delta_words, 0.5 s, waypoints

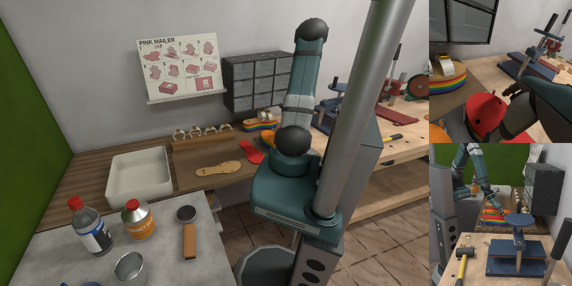R 398 585 1034, -26 93 27, 77 3 64, 70, tips 15 -11 123, 15 104 124, 6 44 74. Base. Camera 1581, -3 54 84, 100 6 0

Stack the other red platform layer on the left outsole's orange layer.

R left 109 up 34 near 4 tipnear 11 cw 29 tipleft 28 open 1t500500500i500500500m500500499 B500500500
